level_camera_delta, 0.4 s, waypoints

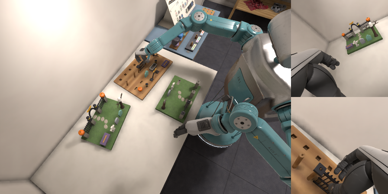R -49 844 706, 0 100 0, -81 0 59, 22, tips 15 28 124, 21 65 125, 4 64 125. L 168 618 151, 0 100 0, 100 0 9, 96, tips 15 12 123, 21 -106 124, 4 -106 125. Base. Camera 941, -2 89 45, 100 2 0

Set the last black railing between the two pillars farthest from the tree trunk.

R500507501500500500489t500505500i500493500m500493500 L500500500 B500501500
